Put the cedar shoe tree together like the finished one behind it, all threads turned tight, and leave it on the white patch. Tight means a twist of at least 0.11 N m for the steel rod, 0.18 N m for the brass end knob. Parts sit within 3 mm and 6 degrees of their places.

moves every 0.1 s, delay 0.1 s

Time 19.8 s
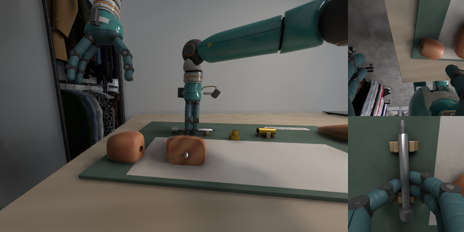C510 R519526353500600500488500401008t500486646i512511647m488510647e576466305 L460487329497596472599500488118t500568645i512433647m488433647e409434291 E500510

Rt500517492i500489495m500487494
Ri500488495
Rt500515493
hold
hold
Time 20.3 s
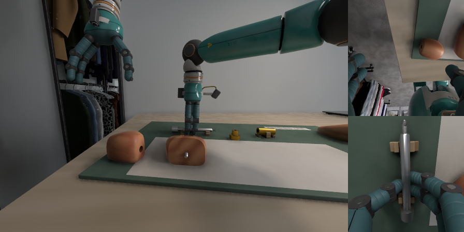C510 R519526353500600500488500401005t500489645i512511646m488510647e576466305 L460487329497596472599500488118t500568645i512433647m488433647e408434291 E500510

R500498500
R500494500 L501501499
R501486500 L506502498
R504478497 L512503497
R511467488502500500500 L520505496
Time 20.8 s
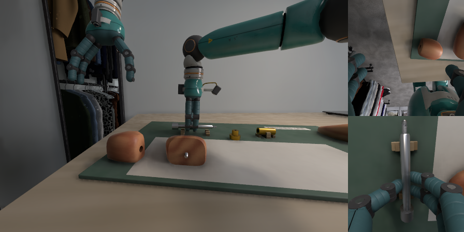C510 R520520352500600500488500401005t500489645i512511646m488510647e577463304 L462488328497596472599500489118t500568645i512433647m488433647e410434292 E500510

R519460479504500500500 L527507494
R528464469507500499500 L531508493
R533472462510500499500 L532510493
R536481458511500499500 L531511494e521500508
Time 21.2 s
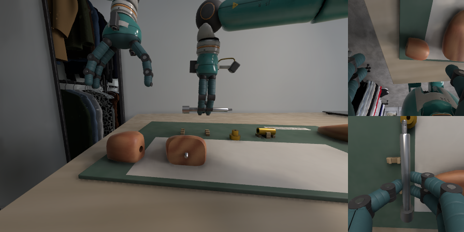C510 R531506340501599511488511401005t500489645i512511646m488510647e595454298 L475492325497596472599500488118t500568645i512433647m488433647e417435296 E500510

R538488457510500498500e550485468 L531511494
R538493457510500498500 L531511494
R535496459510500499500 L530512493
R528500468508500499500 L530514494
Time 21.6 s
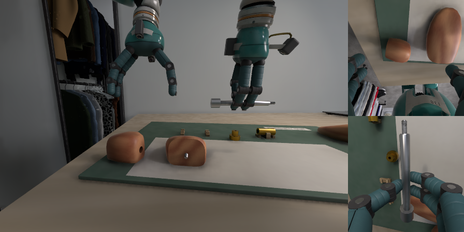C510 R546502322503596528488528405005t500489645i512511646m488510647e615449282 L489497322497596472599500488118t500568645i512433647m488433647e426436299 E500510

R519501479505500499500 L529515494
R509501489 L528517494
L527518495
L525520496
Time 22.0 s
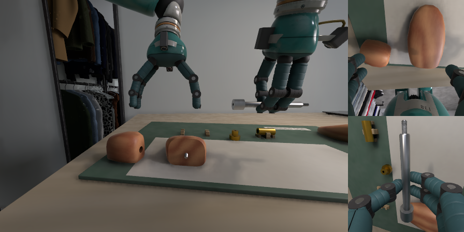C510 R551502316503595532488533406005t500489645i512511646m488510647e621449276 L501504320497596472599500488118t500568645i512433647m488433647e436439302 E500510

L522521496
L515518497
L508513499
L503507500
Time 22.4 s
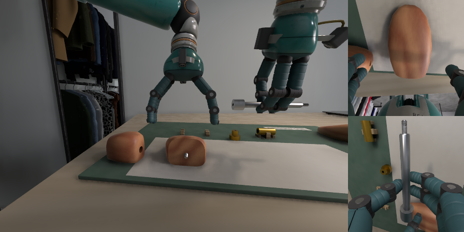C510 R551502316503595532488532406005t500489645i512511646m488510647e621449277 L508512319497596473599500488118t500568645i512433647m488433647e442444304 E500510

hold
hold
L500503497t500495500i500504500m500504500
L501508495t500494500i500505500m500505500
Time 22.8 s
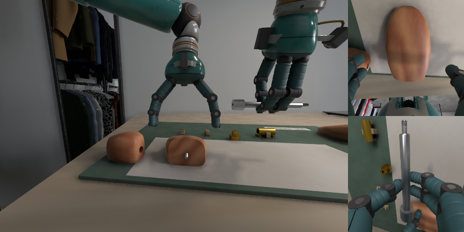C510 R551502316503595532488532406005t500489645i512511646m488510647e621449277 L508513318497596473599500488117t500568646i512434647m488434647e442444304 E500510

L502513492i500505500m500505500
L502517491t500497500i500504500m500504500
L501520492
L501521494t500500501i500503501m500503501e502505501
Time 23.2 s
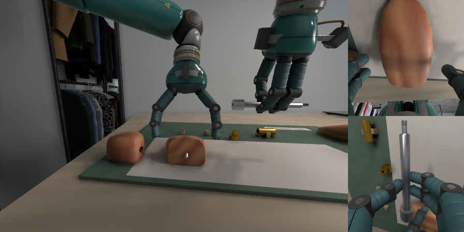C510 R551502316503595532488532406005t500489645i512511646m488510647e621449277 L509520315497596473599500488105t500562646i512439647m488439647e442447304 E500510

L501517496t500491501i500509501m500509501e504503501
L501510498t500499500i500503500m500503500e500505501
L500505499t500491501i500507501m500507501
Lt500504499i500495499m500495499
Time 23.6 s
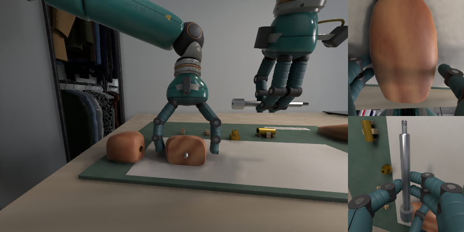C510 R551502316503595532488532406005t500489645i512511646m488510647e621449277 L509525313497596473599500488096t500558646i512445647m488445647e443449305 E500510

hold
hold
Lt500496500i500504500m500504500
Lt500492500i500505500m500505500
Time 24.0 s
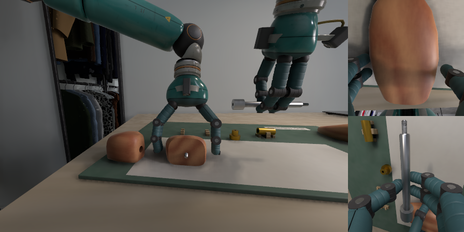C510 R551502316503595532488532406005t500489645i512511646m488510647e621449277 L509525313497596473599500488102t500560646i512441647m488441647e443449305 E500510

Li500505500m500505500
Lt500497500i500505500m500505500
Li500505500m500505500
Li500505500m500505500
Lt500498500i500505500m500505500
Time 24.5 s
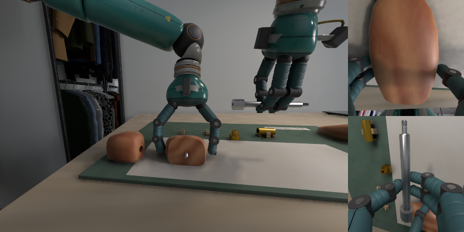C510 R551502316503595532488532406005t500489645i512511646m488510647e621449277 L509525313497596473599500488088t500554646i512449647m488449647e443449305 E500510

Lt500497500i500505500m500505500
Lt500496500i500505500m500505500
Lt500496500i500499500m500505500
Lt500499500m500505500
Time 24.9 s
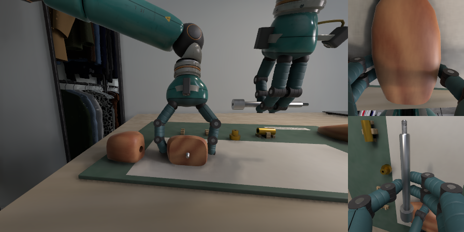C510 R551502316503595532488532406005t500489645i512511646m488510647e621449277 L509525313497596473599500488081t500551646i512452647m488455647e443449305 E500510

Lt500501500m500501500
Lt500483499i500514499m500513499
Lt500465494i500528497m500526496
Lt500452487i500538493m500536492
L500497500t500454487i500536493m500536492
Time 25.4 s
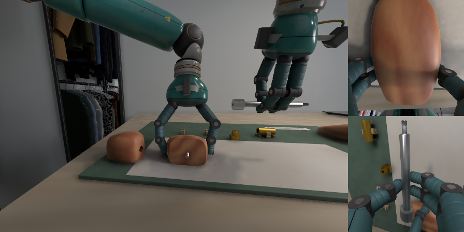C510 R551502316503595532488532406005t500489645i512511646m488510647e621449277 L509525313497596473599500488076t500548645i512454646m488456646e443449305 E500510

L500492501t500453486i500539492m500539491
L499486501
L498483501500499500500
L497481501501492501500
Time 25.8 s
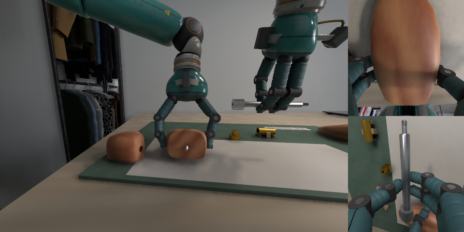C510 R551502316503595532488532406005t500489645i512511646m488510647e621449277 L509520314497596473599500489075t500547645i512454646m488456646e442446304 E500510

L495481501503484501500
L493481502504473501500
L491482503504463502500e479476490
Rt500514494m500486494 L489483504504458501500
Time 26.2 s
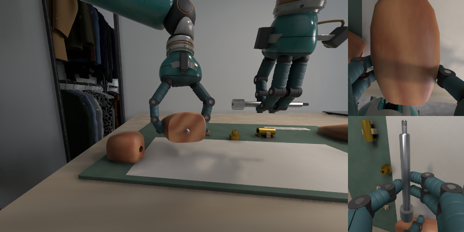C510 R551502316503595532488532406005t500489645i512511646m488510647e621449277 L506512315505597478596501527075t500547645i512454646m488456646e435438301 E500510

R500500500501500500500 L488485504503457500500
R498500500502500500500 L485488505501456499500
R495501500503500500500 L484491507500457498500
R492502500504500499500 L484494509499458496500e475487486
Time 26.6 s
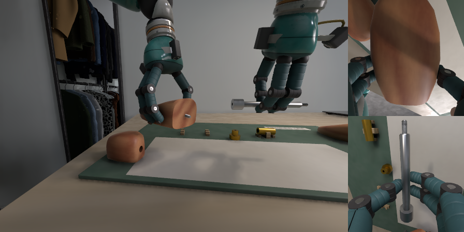C510 R550502316503594535488535407005t500489645i512511646m488510647e620449277 L500507318517598489560499580075t500547645i512454646m488456646e423431296 E500510

R490503500506500499500 L486497510498460496500
R488504500507500499500 L496501509497468496500
R488504500507500499500 L508504506497478497500
R487504500507500500500 L516504503499489499500
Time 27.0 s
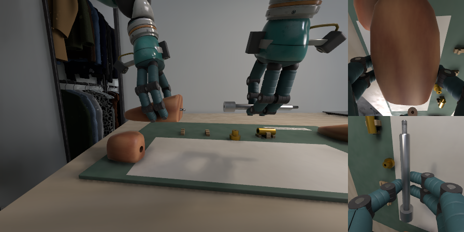C510 R545504316505590544489544411005t500489645i512511646m488510647e616450282 L499507322527596496516500599075t500547645i512454646m488456646e418428293 E500510

R488504500507500500500 L518502501500497500500
R488504499507500499500e487501512 L514500499
R488504500507500499500e487502512 L509500499500500500500
R490503500505500500500e490503509
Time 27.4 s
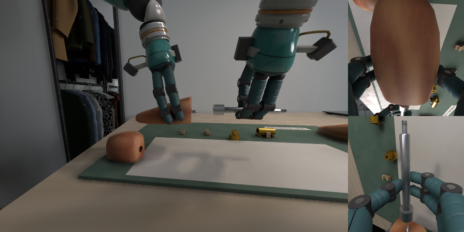C510 R540505317506585553490553416005t500489645i512511646m488510647e611451287 L505508322527596497513500599075t500547645i512454646m488456646e423428295 E500510

R494501500503500500500e492502506
R497500500502500500500e496501503
Re498501501
L500500499
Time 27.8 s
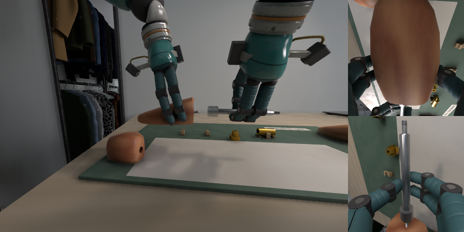C510 R538506317506583556490556418005t500489645i512511646m488510647e609452289 L505508322527596497513500599075t500547645i512454646m488456646e423428295 E500510

L501498500
hold
hold
hold
R498500500
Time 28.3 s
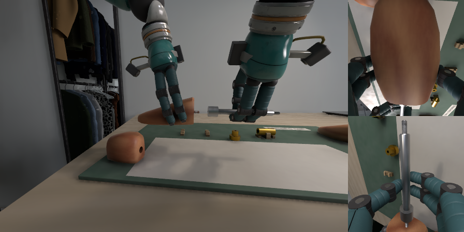C510 R538506317506583556490556418005t500489645i512511646m488510647e609452289 L505508322527596497513500599075t500547645i512454646m488456646e424428295 E500510

R497501501
R496501501
R495501501
R495500502
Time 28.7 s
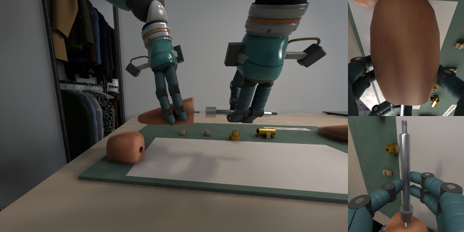C510 R537507317506583556490556418005t500489645i512511646m488510647e607453290 L505508322527596497513500599075t500547645i512454646m488456646e424428295 E500510

R495500502500500499500
R494500501
R494500501
R495500501
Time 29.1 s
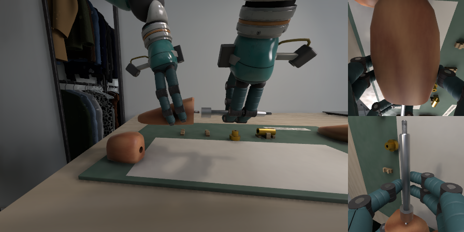C510 R534507318507583556491556418005t500489645i512511646m488510647e604453292 L505508322527596497513500599075t500547645i512454646m488456646e424428295 E500510

R495500501
R495500501
R495500500
R496500500
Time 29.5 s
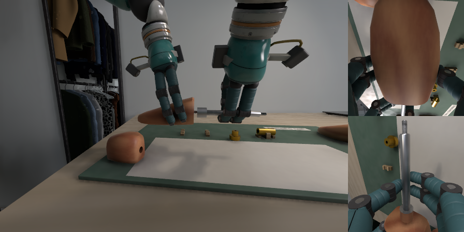C510 R532507318507583556490556418005t500489645i512511646m488510647e602454294 L505508322527596497513500599075t500547645i512454646m488456646e424428295 E500510

R497499500
hold
hold
hold
R499500500493500501500
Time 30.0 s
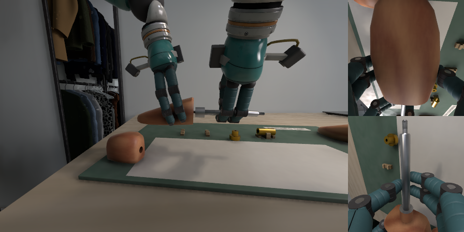C510 R531507319507583556490556418005t500489645i512511646m488510647e601454294 L505508322527596497513500599075t500547645i512454646m488456646e423428295 E500510

R500499501486500502500
R500499502480500503500e506495495 Le500501500
R499498502475500504500
R499498503473500504500
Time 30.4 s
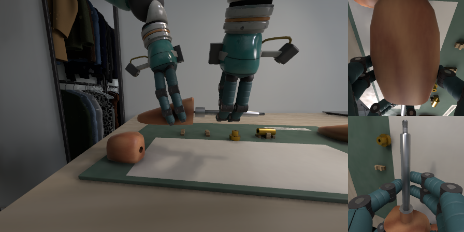C510 R532507319504594535488535407005t500489645i512511646m488510647e603452293 L505508322527596497513500599075t500547645i512454646m488456646e423428295 E500510

R500498503472500504500
R500499503472500504500
R499500503472500504500
R499501503472500504500
